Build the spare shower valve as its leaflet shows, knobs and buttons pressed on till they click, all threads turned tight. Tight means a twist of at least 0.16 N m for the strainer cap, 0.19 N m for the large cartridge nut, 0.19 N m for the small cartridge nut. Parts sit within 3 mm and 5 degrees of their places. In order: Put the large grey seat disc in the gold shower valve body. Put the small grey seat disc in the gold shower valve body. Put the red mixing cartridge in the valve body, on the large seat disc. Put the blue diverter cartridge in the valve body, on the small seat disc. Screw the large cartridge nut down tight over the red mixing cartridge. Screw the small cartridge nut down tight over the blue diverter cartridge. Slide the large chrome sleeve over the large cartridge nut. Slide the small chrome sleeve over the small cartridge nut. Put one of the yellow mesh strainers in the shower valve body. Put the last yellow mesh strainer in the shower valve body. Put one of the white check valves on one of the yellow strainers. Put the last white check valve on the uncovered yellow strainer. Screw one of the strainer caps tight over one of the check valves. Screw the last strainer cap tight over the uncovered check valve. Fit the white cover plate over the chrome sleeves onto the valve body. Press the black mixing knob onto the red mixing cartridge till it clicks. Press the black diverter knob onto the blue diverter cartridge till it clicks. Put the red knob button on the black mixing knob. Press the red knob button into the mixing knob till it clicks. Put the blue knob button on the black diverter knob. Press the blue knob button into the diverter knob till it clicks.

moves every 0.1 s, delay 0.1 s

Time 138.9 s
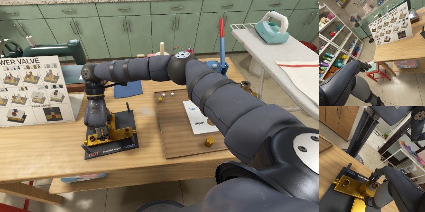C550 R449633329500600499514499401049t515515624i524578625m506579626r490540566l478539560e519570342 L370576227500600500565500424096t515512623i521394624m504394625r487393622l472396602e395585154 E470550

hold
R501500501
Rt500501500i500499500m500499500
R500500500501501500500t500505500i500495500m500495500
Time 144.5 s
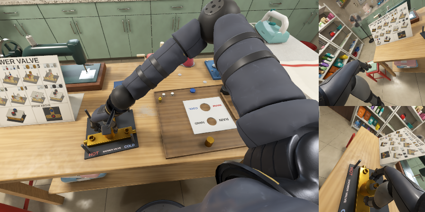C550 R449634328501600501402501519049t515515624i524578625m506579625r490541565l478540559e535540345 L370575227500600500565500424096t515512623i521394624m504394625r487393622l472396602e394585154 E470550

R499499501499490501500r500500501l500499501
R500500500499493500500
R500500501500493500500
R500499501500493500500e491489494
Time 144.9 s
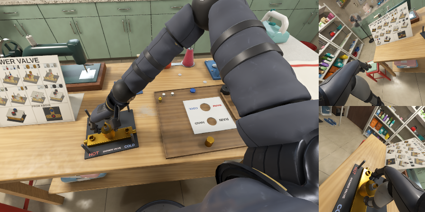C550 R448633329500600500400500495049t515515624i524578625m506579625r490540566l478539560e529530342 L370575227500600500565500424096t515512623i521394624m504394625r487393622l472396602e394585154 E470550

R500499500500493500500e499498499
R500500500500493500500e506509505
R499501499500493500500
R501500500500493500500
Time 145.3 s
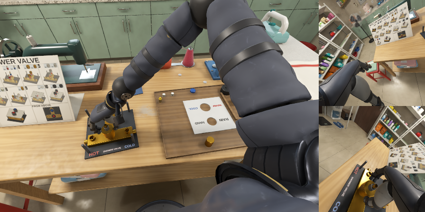C550 R448633329500600500401500484049t515515624i524578625m506579625r490540566l478539560e528529341 L370575227500600500565500424096t515512623i521394624m504394625r487393622l472396602e395585154 E470550

R501500501500493500500e523530512
R501500501500493500500
R501500500500493500500
R500499500500492500500
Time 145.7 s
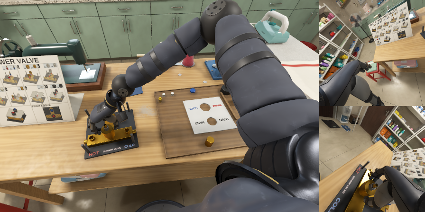C550 R448633329500600501403500474049t515515624i524578625m506579625r490540566l478539560e537541346 L370575227500600500565500424096t515512623i521394624m504394625r487393622l472396602e394585154 E470550

R500500500500493500500e509519504
hold
hold
hold
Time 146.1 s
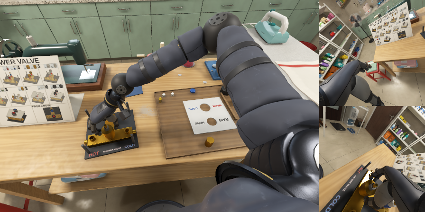C550 R448633329500600501406500467049t515515624i524578625m506579625r490540566l478539560e540548347 L370576227500600500565500424096t515512623i521394624m504394625r487393622l472396602e395585154 E470550

hold
R499500500500502500500t500505500i500495500m500495500
R500501499499504500500
R500501499500504500500t500505500m500495500
R500500500500503500500t501499500m500495500
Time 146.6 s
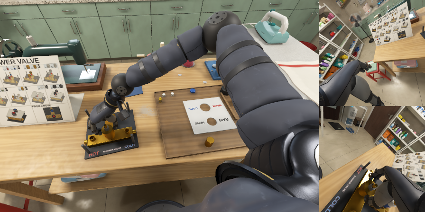C550 R448634329500600500405500470043t514517625i524575625m506575625r490540566l478539560e539547347 L370576227500600500565500424096t515512623i521394624m504394625r487393622l472396602e395585154 E470550

R500500500500504500500t501505499i500498500m500498499
R500500500500507500500t502516497i499494499m500494498r500500498l501501498e496491498
R500500500500512500500t502525494i499489498m500490496r500500497e494487497
R500500500500516500500t503526494i499489498m500489497r500500497l501500497e495489497
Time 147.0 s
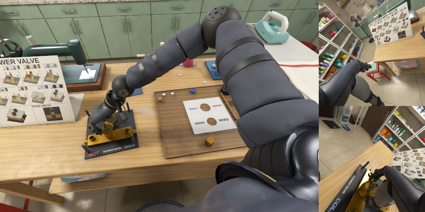C550 R448634329500600500403500477040t514518624i524573625m506573625r490540566l479539559e538543346 L370576227500600500565500424096t515512623i521394624m504394625r487393622l472396602e395585154 E470550

R500500499500519500500t503526493i498487497m500487496r500500497l501500497e503505501
R500500499500526500500r500500497e515527506
R500500500500534500500r500500497l500500498
R499500500500540500500t505526493r500500497l500500498
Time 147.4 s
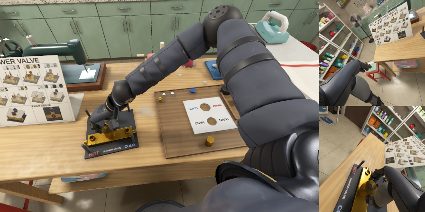C550 R449634329501600500400501506038t513520624i524572625m506573625r490540561l479540556e540546347 L370575227500600500565500424096t515512623i521394624m504394625r487393622l472396602e395585154 E470550

R499500500501544500500
R499500500501546500500r500501497l500501498e475519497
R499500501501547500500
R499499501501547500500e464514493
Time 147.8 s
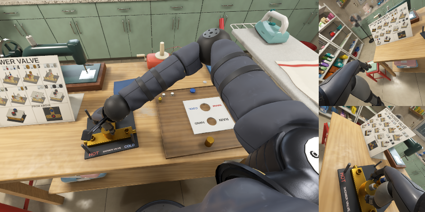C550 R448634329500600500418500557038t513520624i524572625m506573625r490540559l479540554e536557347 L370575227500600500565500424096t515512623i521394624m504394625r487393622l472396602e394585154 E470550

R499499501500547500500t505527493r500501499l500501498
R499500501500542500500e465512489
R500499501501534499500
R501499501500529499500t510527493i498490498r499501499
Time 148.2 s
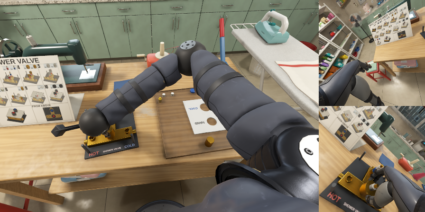C550 R448633329499600500479500598038t510519624i524571625m507573625r490542557l478541551e521563344 L370575227500600500565500424096t515512623i521394624m504394625r487393622l472396602e394585154 E470550

R501500501500527499500
R501500501500526499500
R501500501500526499500t513527493m498487496r500501500e483507491
R501500500500523499500e483497492
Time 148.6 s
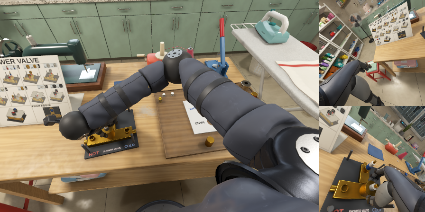C550 R448633329500600500518500598038t509520624i524571625m507573625r490542556l478541551e513568340 L370575227500600500565500424096t515512623i521394624m504394625r487393622l472396602e394585154 E470550

R499500501500516500500
R498500501500511500500t515527493i498488497m500489497e491495496
R498499501500510500500
R498499501499510500500t518527493i498487497e493494497
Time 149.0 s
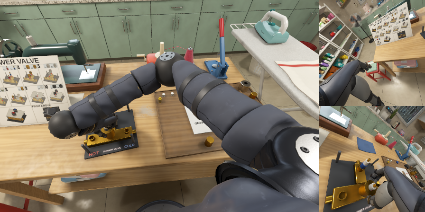C550 R448634329500600501542499591036t508520623i524572625m505571625r490543556l478541551e508567338 L370575227500600500565500424096t515512623i521394624m504394625r487393622l472396602e394585154 E470550

R499500501499510500500
R500500501500507500500t510527493i497488497m500488496e496496498
Rt503526493
hold
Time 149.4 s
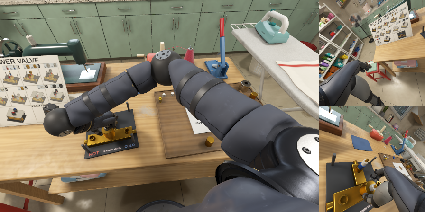C550 R448633329500600500553500585036t521520624i524571625m505572625r490543556l478541551e506566337 L370575227500600500565500424096t515512623i521394624m504394625r487393622l472396602e395585154 E470550

Rt500525493
hold
Rt500513498i499494499m500494498
Rt501500500i501500500m500499500
Rt501499500i500502500m500501500
Rt500498500i500503500m500503500
Rt500497500i499504500m500504500
